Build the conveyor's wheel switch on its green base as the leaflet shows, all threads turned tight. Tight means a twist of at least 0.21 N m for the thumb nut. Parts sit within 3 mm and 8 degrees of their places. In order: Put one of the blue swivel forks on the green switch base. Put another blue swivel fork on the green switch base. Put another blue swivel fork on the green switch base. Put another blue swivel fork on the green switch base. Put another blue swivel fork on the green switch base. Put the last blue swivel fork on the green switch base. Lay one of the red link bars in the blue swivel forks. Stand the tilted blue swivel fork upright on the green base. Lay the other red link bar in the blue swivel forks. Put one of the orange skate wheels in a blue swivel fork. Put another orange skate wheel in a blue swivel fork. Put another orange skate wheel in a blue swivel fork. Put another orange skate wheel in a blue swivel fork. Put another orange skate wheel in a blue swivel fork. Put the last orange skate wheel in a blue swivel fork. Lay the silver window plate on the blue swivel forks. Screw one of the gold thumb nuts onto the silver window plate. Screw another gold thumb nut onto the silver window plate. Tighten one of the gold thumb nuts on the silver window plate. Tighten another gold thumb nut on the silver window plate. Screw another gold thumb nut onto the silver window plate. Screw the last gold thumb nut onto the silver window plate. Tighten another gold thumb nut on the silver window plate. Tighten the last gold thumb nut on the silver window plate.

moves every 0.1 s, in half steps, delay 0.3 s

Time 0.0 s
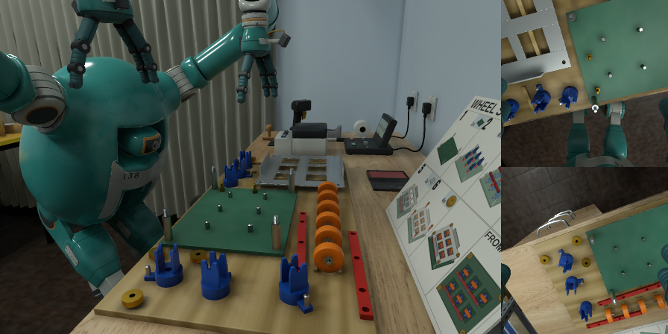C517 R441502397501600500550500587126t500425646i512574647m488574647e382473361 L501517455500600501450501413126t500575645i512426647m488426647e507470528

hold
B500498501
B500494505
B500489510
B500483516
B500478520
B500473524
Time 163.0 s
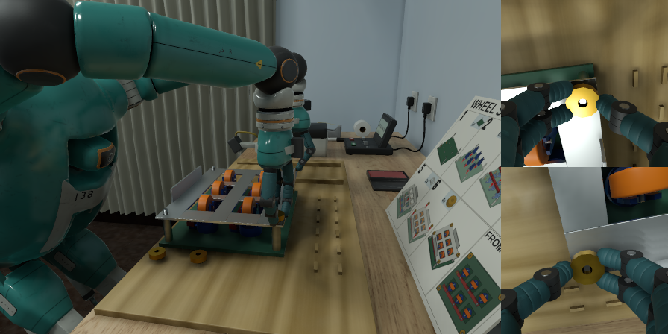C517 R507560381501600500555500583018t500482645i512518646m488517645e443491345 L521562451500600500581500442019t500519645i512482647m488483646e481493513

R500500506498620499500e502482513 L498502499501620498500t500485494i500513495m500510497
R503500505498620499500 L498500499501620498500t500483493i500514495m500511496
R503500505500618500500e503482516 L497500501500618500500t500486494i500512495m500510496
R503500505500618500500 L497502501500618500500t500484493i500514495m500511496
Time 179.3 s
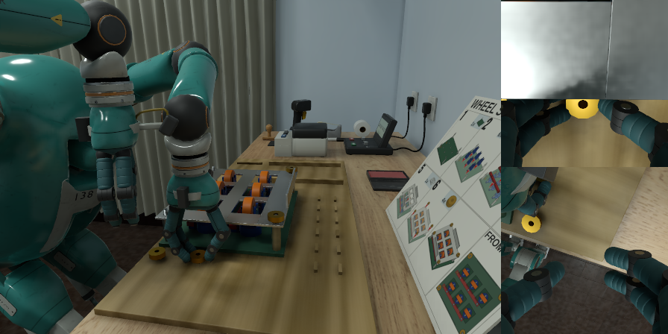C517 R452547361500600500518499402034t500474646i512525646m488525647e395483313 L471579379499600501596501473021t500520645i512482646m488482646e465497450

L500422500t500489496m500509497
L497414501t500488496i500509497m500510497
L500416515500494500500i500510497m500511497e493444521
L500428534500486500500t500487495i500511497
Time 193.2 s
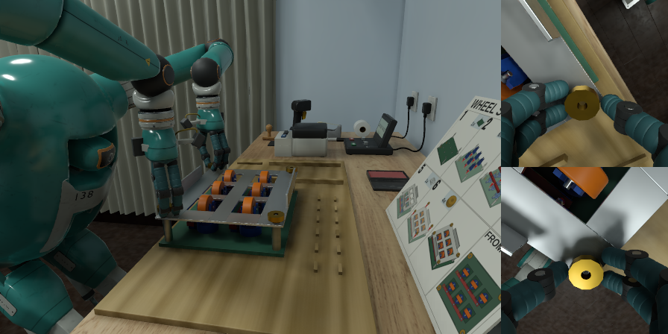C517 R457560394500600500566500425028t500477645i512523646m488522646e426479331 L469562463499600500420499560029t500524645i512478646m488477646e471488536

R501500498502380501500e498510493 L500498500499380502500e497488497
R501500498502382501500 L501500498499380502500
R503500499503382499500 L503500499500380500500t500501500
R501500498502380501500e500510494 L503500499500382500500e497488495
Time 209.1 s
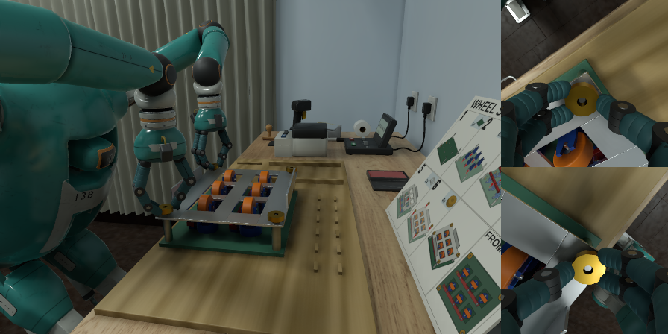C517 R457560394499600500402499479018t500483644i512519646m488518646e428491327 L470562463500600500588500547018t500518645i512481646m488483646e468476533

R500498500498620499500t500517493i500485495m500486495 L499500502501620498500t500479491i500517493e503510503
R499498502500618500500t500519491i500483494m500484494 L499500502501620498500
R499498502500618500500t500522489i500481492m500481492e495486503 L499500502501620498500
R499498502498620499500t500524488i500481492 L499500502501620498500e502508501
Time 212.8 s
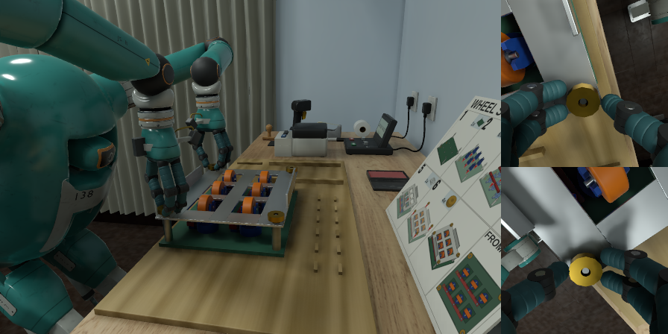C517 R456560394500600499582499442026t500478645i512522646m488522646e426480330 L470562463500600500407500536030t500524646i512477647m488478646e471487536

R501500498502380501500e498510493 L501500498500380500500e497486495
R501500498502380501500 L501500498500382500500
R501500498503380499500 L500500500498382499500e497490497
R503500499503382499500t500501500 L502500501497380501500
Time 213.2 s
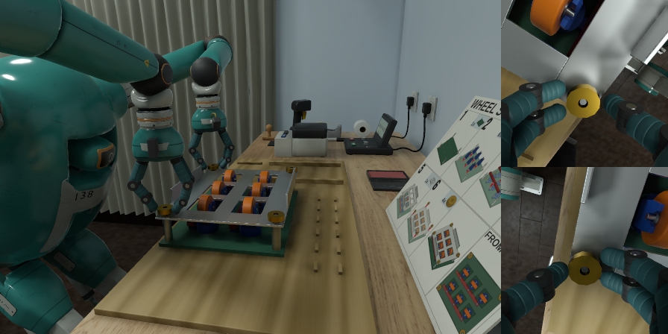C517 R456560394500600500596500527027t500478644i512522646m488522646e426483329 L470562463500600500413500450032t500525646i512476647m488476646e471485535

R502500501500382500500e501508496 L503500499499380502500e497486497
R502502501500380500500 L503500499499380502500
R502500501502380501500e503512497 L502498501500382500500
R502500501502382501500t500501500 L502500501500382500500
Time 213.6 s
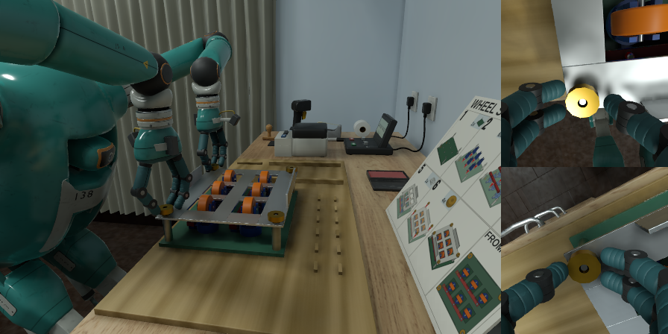C517 R456560394500600500540500592027t500477644i512522646m488522646e426485328 L470562463500600500485500401032t500525646i512476647m488476646e470483535

R502500501503382499500e501508498 L500500500500382500500e497486495
R500502500502380501500 L500500500499380502500
R500500500500380500500m500501499 L500500500497380501500e495488496
R501500503501380498500t500499501i500501500m500501500 L501500503500380500500
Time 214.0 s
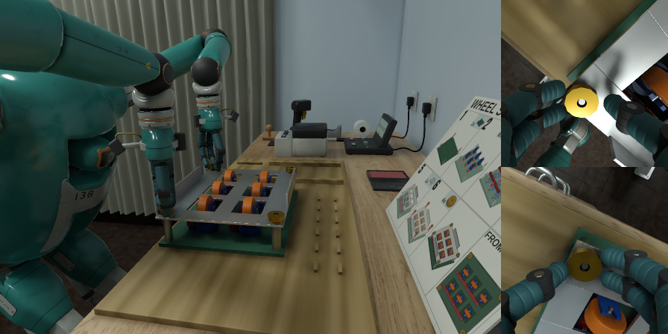C517 R457560394500600501453499588027t500478644i512522646m488522646e426488327 L470562463500600500567500426032t500525646i512476647m488476646e470480534

R501500503503382499500t500498501i500502500m500502500e503506499 L501500503500382500500e494484494
R499500502502382501500t500497501 L499500502500382500500
R499498502502382501500 L499500502500382500500
R500500500501390498500t500503500i500496500m500497500e503508499 L500500500497382501500t500495500i500504500m500503500e494486494
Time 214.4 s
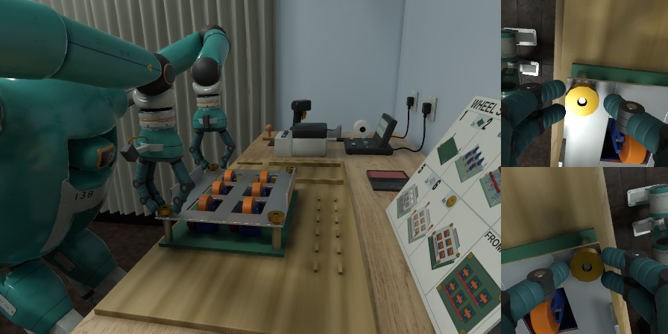C517 R457560394500600500404500530028t500478645i512522646m488522646e427490327 L470562463500600500600500495032t500525646i512476647m488476646e469478533

R500502500501418498500 L500500500497394501500i500505500m500504500
R499500502500450500500t500504500m500496500 L497498501500412500500t500495500i500505500m500504500
Rt500504500i500501500m500496500 L499500502500446500500t500495500i500505500m500504500
R502500501500502500500t500504501 L500500500t500499500i500504500m500504501
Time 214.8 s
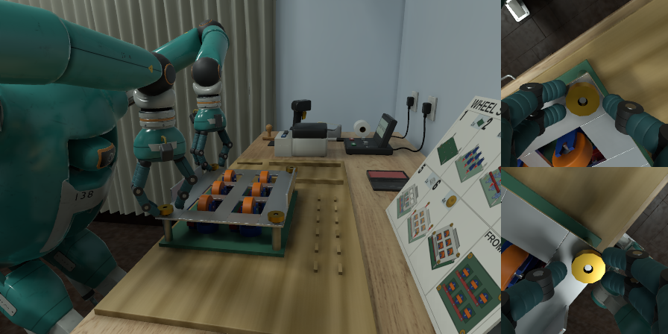C517 R457560394500600500416500445026t500478645i512522646m488521646e428492326 L470562463500600500561500579027t500522646i512478647m488478646e467474532

R502500501500536500500t500502499i500497499m500499499 L500500500500508500500t500498499i500501500m500499500
R501500498500570500500t500512495i500487497m500490497e496490501 L501500498500530500500t500486494i500510496m500508497
R501500498500596500500t500522489i500479493m500482493 L501502498500566500500t500475489i500517493m500516493
R501500498498612499500t500525487i500478492m500479492 L501500498500598500500t500473487i500520491m500518492e503508503
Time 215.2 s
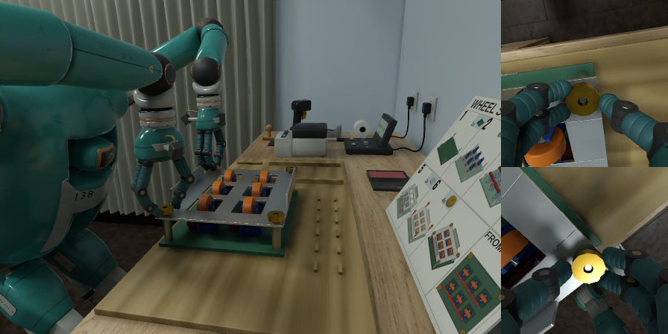C517 R457560394499600500415499447023t500481646i512523647m488520646e428492327 L470562463500600500544500590023t500521646i512481647m488481647e467474532

R501500498498618499500t500521491i500482494m500484494 L500500500502614501500i500520492m500516494
R499498497498620499500t500519492i500483495m500486495e496486501 L500500500503618499500t500481492i500516494m500512496
R498498499500620500500t500518492 L500500500501620498500t500483493i500515495m500509497
R498500499499620502500i500484495e496486501 L500500500501620498500t500484494e503510505
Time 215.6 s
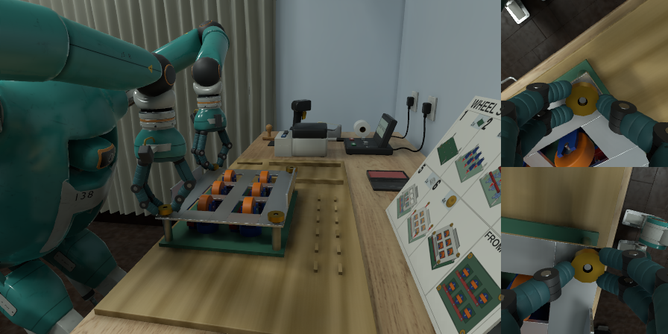C517 R457560394500600500403500522019t500483644i512520646m488517646e427490327 L470562463500600500589500545019t500518645i512481646m488483645e468476533

R498500499499620502500t500518492i500486495m500488496 L500500500501618498500i500515495m500510497
R497500501498618499500t500520491i500484494m500487495 L500500500500618500500t500481492i500517494m500512496
R497500501498618499500t500522490i500483494m500485495e499486504 L500500500500620500500t500479491i500518493m500513495e502510501
R497500503499620502500t500524489i500481493m500484494 L500500500501620498500t500477489i500520492m500515494
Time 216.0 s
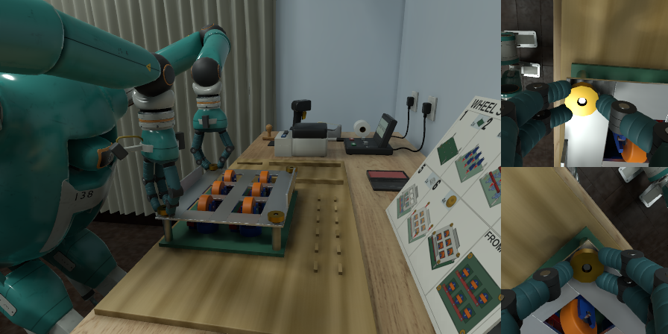C517 R457560394500600501447499585019t500482645i512519647m488517646e427488327 L470562463500600500595500469019t500519645i512481647m488483646e469478533

R497498503500620500500t500523489i500482493 L500500500501620498500t500478490m500515495
R498500506498618499500m500485494e500486506 L500500500501620498500m500514495e503510503
R498500506497618501500t500522490m500486495 L502500501501618498500i500519492
R498498506500620500500i500484494 L502500501500618500500e502506501
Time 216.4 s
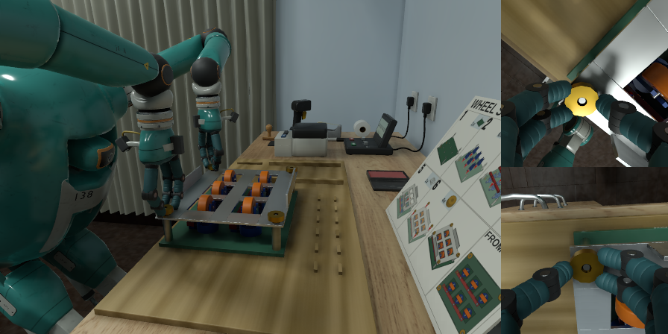C517 R456560393501600500543499590019t500482645i512519646m488516646e426486327 L470562462500600500525500403019t500518645i512481647m488483645e470482534

R500500506500620500500 L502500501500620500500
R500500506500618500500e501486509 L502500501498620499500
R502500507500614500500 L502500501498620499500
R504500508500606500500e503484511 L503500499501620498500e503508503
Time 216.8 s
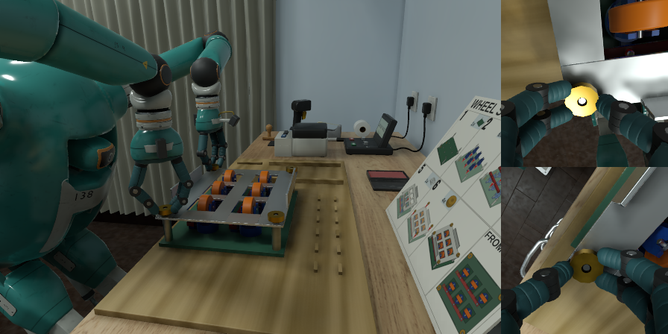C517 R456560393501600500597500523019t500482645i512519646m488517646e426483328 L469562463500600500441500419019t500518645i512481646m488483646e471484535

R505500506500574500500 L503500499501618498500
R505498506500538500500 L503500499500610500500e502506501
R505500504500516500500 L501500498498580499500
L501500496498548499500t500480491i500520492m500510496
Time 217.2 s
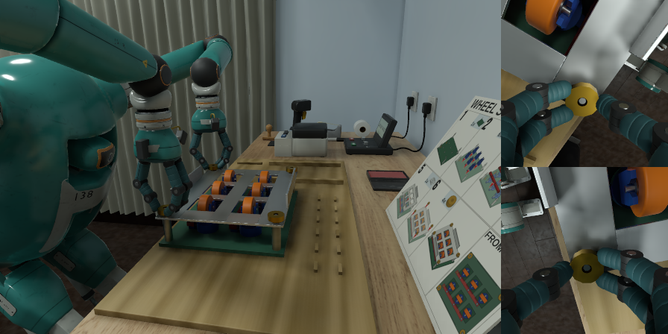C517 R456560394500600500590500456019t500482645i512519646m488517646e425481330 L469562463500600501401500484019t500518645i512481646m488483645e471486536

L499500496500524500500
Rt500522490i500486495m500483493 Lm500508497
hold
hold
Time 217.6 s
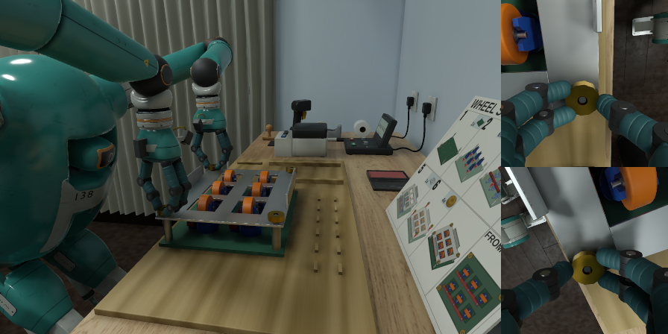C517 R456560394500600499585500447019t500482645i512518646m488519646e426480330 L470562464500600500406500534018t500518645i512481646m488485645e471487537

R504500501500510500500 Lt500490497i500510497m500504499
R504500501500524500500 Lt500501500i500501500m500501500
R503500499500538500500 Lt500501500i500499500m500499500
R503500499500544500500m500481493 Lt500495498i500504499m500501500
R501500498500538500500 Lt500481492i500514495m500511496
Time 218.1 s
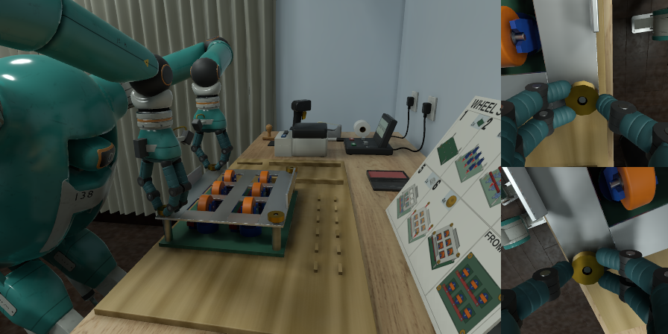C517 R456560394500600499581500442019t500482645i512517646m488519646e426480331 L470562464500600501406500535019t500519645i512480646m488485645e471487536

R500500500500528500500i500491496 L499500496t500470485i500524491m500521492
R498500499500516500500 Lt500467482i500526489m500524489
L499498496
R499500497t500520491i500492497m500481493
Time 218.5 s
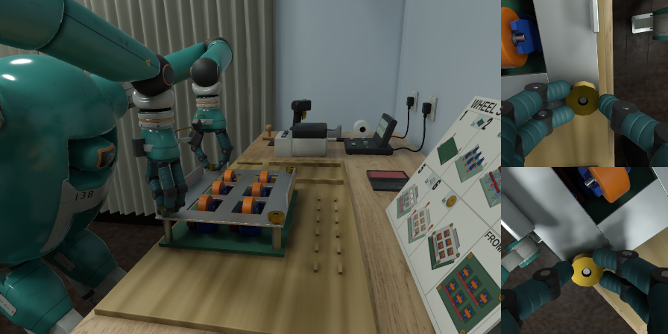C517 R456560395500600500564500423018t500482645i512515645m488520646e426480331 L470562464500600500407500536019t500519645i512481646m488484645e471487536

Rt500519491
Li500524489
Rm500482493
L499498496498502499500
L499498496498508499500
L499498496500524500500
L499498496500538500500
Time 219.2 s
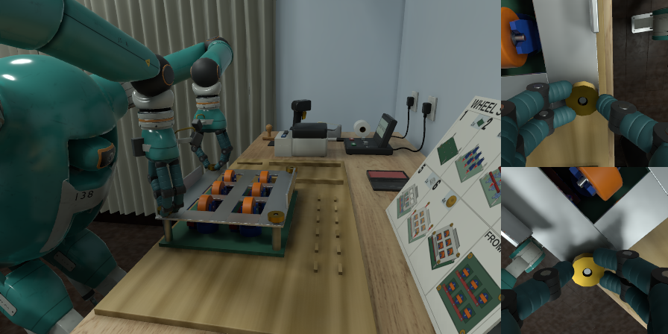C517 R456560395500600500559500419018t500482645i512515645m488520646e426480331 L470562464500600500407500536017t500518645i512482646m488486645e471487536

L499498496500548500500e501498498
L499498496500554500500
L499498496500556500500
L498498493499556502500t500469483i500526489m500520490
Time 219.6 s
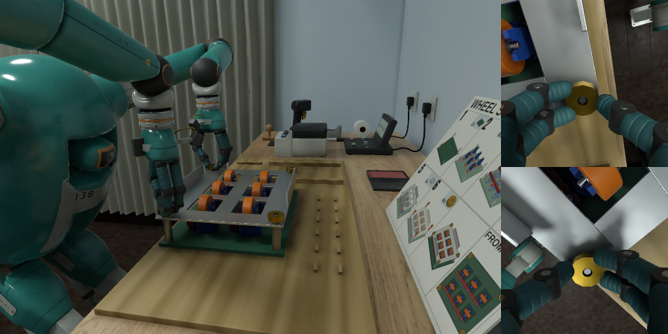C517 R456560395500600500559500419018t500482645i512515645m488520646e426480331 L470562464500600500413500550017t500518645i512482646m488486645e471488536

Rt500520491m500480492 L494498492499556502500m500517492
L492498491500554500500t500472485m500515493e502496494
L492498491498550499500m500512494
L490498491499546502500t500473486i500528488m500506497
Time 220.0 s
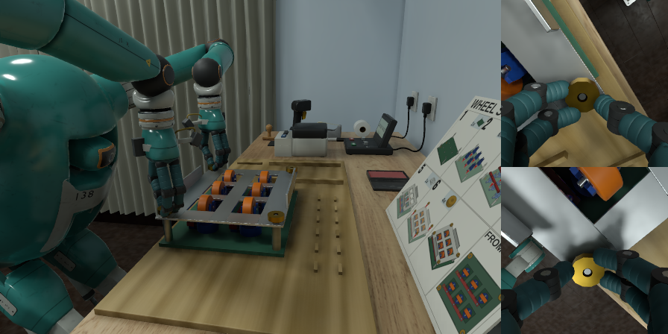C517 R456560395500600500559500419018t500483645i512515645m488520646e426479331 L471562464500600501443499582014t500516644i512480646m488491644e472489537

L490498493499532502500t500474487m500501499
L488498492499516502500t500475487m500499500
Lt500476488m500497501
Lt500477489m500496502
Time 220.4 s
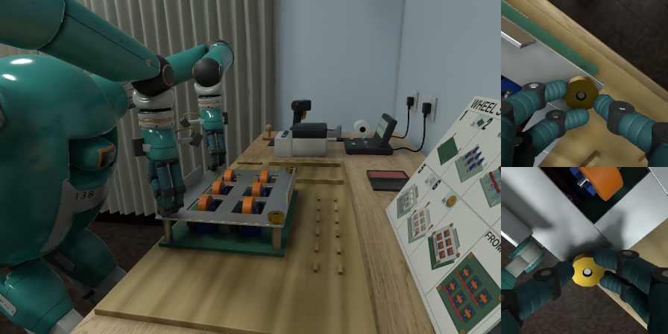C517 R456560395500600500559500419018t500483645i512515645m488520646e426479331 L471562464500600501473500596011t500516644i512478647m488498641e471489537

Li500529488
Lt500478489
Rt500515494i500495499m500485495 L488500492t500483493i500523492
Rt500505498i500498499m500495498 Lt500494498i500508498m500499501
R499500497500500500500t500499500i500501500m500501500 L488498492t500501500i500499500m500499500
R499500497500494500500t500498500i500502500m500502500 Lt500502500i500498500m500497500
R498500499500486500500t500504499i500498500m500496499 Lt500503500i500497500m500495501
R496500499500464500500t500518493i500488496m500486496e500498500 Lt500503500i500496500m500494501
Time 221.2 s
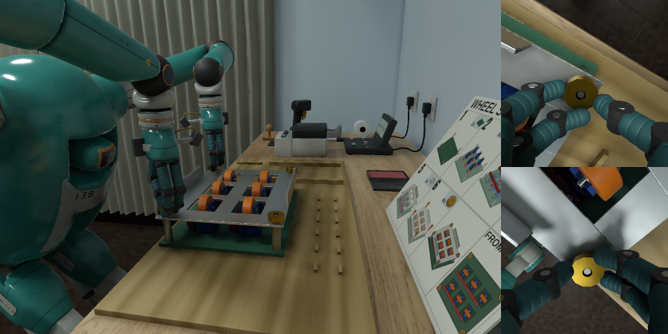C517 R457560395500600500559500420020t500481645i512516646m488521646e426479331 L471562464501600500476500597013t500517645i512476648m488498641e471489537

R496500499501446498500t500525489i500482493m500480493 L487494494499500502500t500507500i500496499m500480504
R498500499501458498500 L490474499499496502500i500500499m500473506
R497500497500482500500t500526487i500481492m500480492 L494454505497486501500i500503499m500469506
Rt500528485i500479491m500477491 L504452526498464499500t500502501m500471505
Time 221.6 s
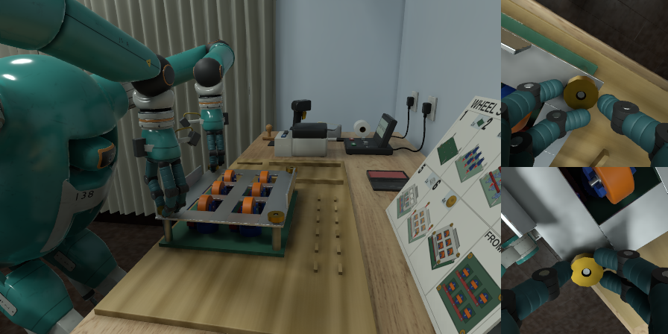C517 R456560395500600499577499437018t500482645i512515646m488520646e426480331 L471562464500600501476499597020t500522645i512472647m488497640e472489537

Rt500531482i500476488m500475489 L522468557500442500500m500494502
Rt500530483i500476489 L533474577499424502500m500505500e448494568
Ri500477489 L537474583500414500500m500509500e443498570
R497500495500502500500 L533476582500416500500e443502562
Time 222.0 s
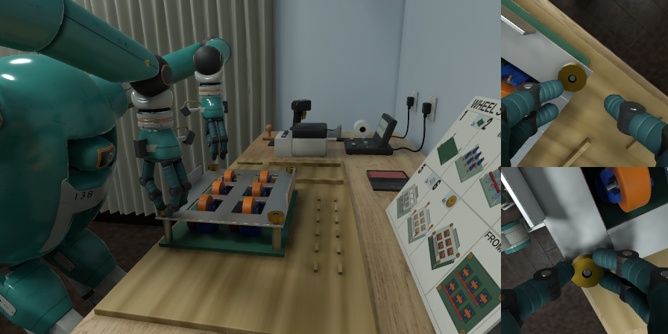C517 R456560395501600500582499443017t500483644i512515645m488519646e426480331 L473554471500600500453500588039t500526645i512474646m488466647e466487545

R497500495499508502500 L531478575500424500500
R497498495499522502500 L523484555500446500500
R499500497499538502500 L513490531500468500500
R497500497500548500500e497490503 L505494512502486501500
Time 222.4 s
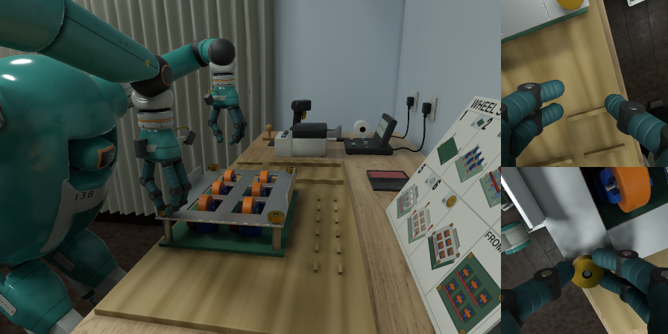C517 R456560395501600500580499441017t500483644i512515645m488520646e426480330 L480549488500600500410500544034t500526646i512475646m488474647e454487558

R497500497500554500500 L499498502502496501500
R497500497499556502500
R497500497499556502500
R497500497497558501500i500480490m500472488
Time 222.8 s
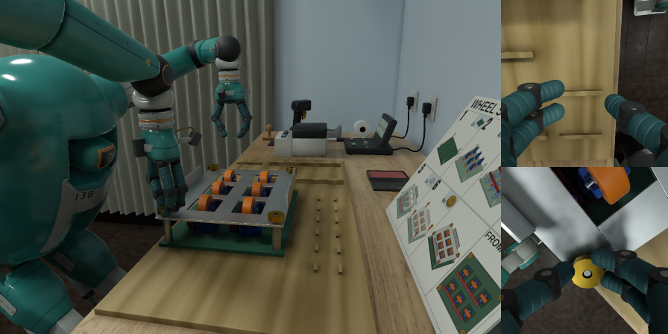C517 R457560395501600500558500419017t500483644i512513645m488521646e426479331 L482547493499600500405500530034t500526646i512475646m488475647e451487561

R495500496497558501500
R491498495499552502500i500485493m500471488e495490503
R489498496499546502500e493486502 L498498499
R489498496499530502500t500526485i500489494
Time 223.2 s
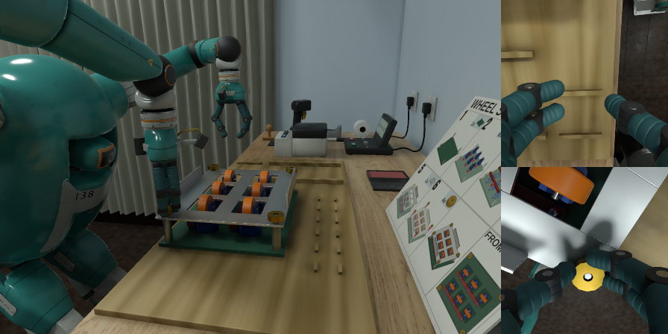C517 R458561395501600499526499404013t500485644i512509644m488522646e426478332 L482547493499600500405499530034t500526646i512475646m488475647e451487561

R488498498499516502500t500526486i500491495
Rt500525487i500492496m500471488
hold
Rt500523488i500494497m500472488
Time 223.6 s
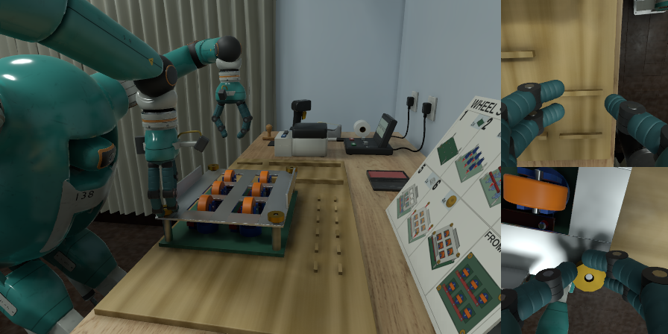C517 R458561395501600500500500400011t500485643i512506643m488522647e426477333 L482547493499600500405499530034t500526646i512475646m488475647e451487561

hold
Rt500522489
Ri500495497
hold
L496498501
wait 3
Rt500511495i500498499m500485495
R486498498499502502500t500501500i500501500m500499500
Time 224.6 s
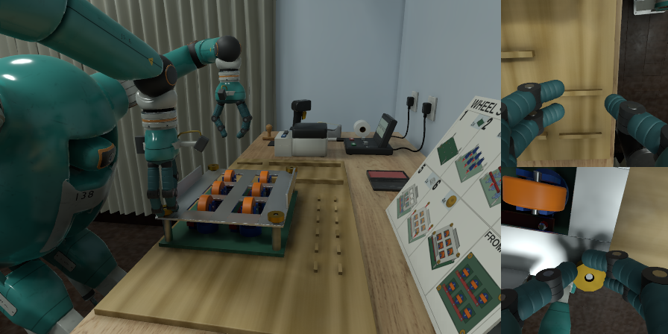C517 R458560395501600500500500400013t500484644i512506644m488523647e426477333 L482547493499600500405499530034t500526646i512475646m488475647e451487561

Rt500499500i500502500m500501500
Rt500498500i500503500m500502500
Rt500497500i500505500m500503500
R487496496t500493500i500514501m500505499
R486476490t500492501i500519503m500504500
R486458479499500502500t500494501i500523504m500500499
R490458453500494500500t500497501i500516503m500497500
R491470422500488500500i500504501
R488476398500482500500i500498500
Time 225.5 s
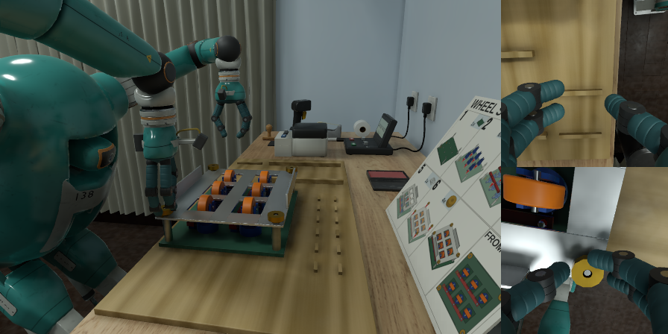C517 R457558394500600499500499400027t500477644i512515644m488528647e425476332 L482547493499600500405499530034t500526646i512475646m488475647e451487561

R486476389500480500500i500496500
R487478402500484500500
R490484424499488502500
R495490455499492502500 L500500500
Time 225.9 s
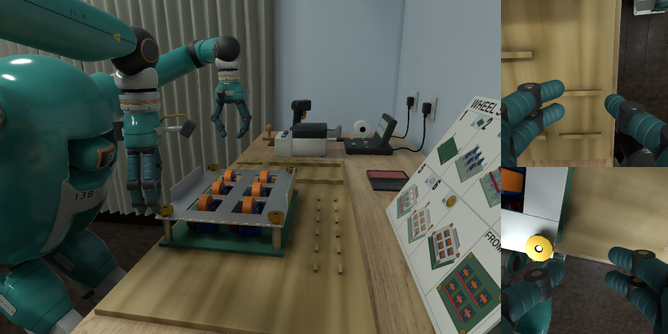C517 R454550375500600500511500401035t500474645i512527647m488525647e404480317 L482547493500600500405500530034t500526646i512475646m488475647e451487561

R498496480
R500498494498498499500
hold
hold
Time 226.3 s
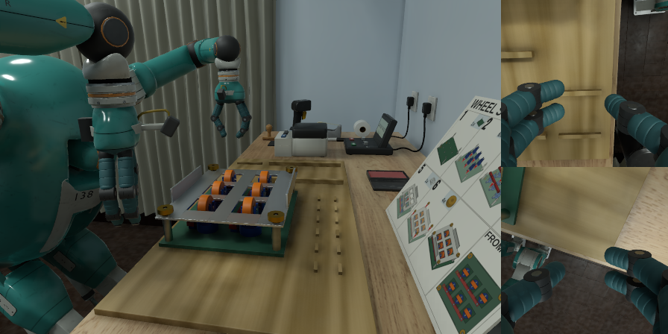C517 R452547362500600500518500402034t500474645i512525647m488525647e396484313 L482547493500600500405500530034t500526646i512475646m488475647e451487561

hold
hold
hold
hold
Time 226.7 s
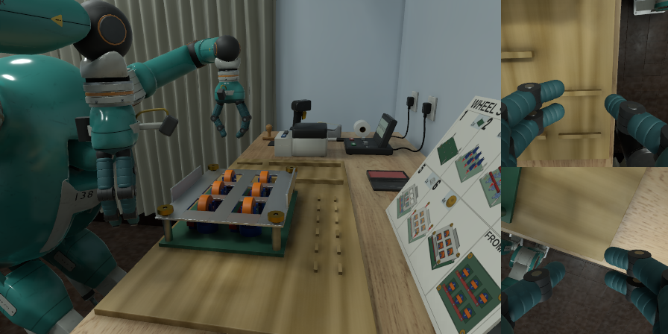C517 R452547361500600500519500402034t500474645i512525647m488525647e395484313 L482547493500600500405500530034t500526646i512475646m488475647e451487561

hold
hold
hold
hold
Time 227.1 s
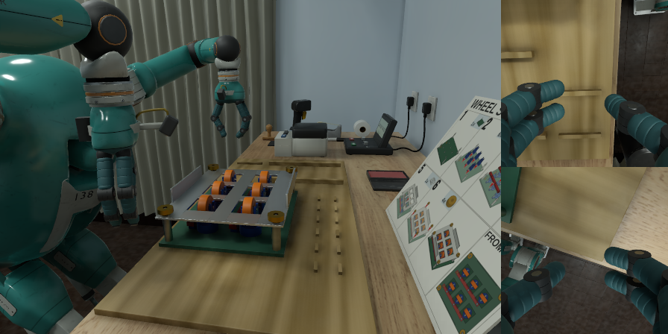C517 R452547361500600499519499402034t500474645i512525647m488525647e395484313 L482547493500600500405500530034t500526646i512475646m488475647e451487561

hold
hold
hold
hold
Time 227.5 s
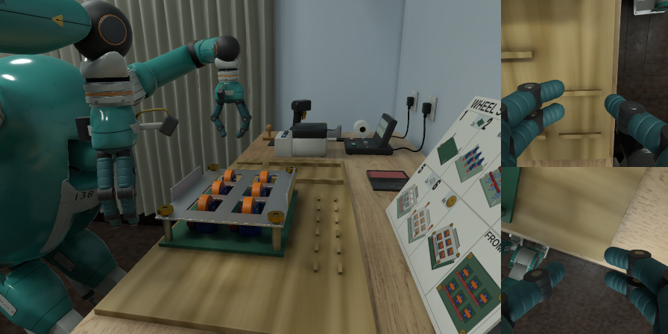C517 R452547361500600499519499402034t500474645i512525647m488525647e395484313 L482547493500600500405500530034t500526646i512475646m488475647e451487561

done
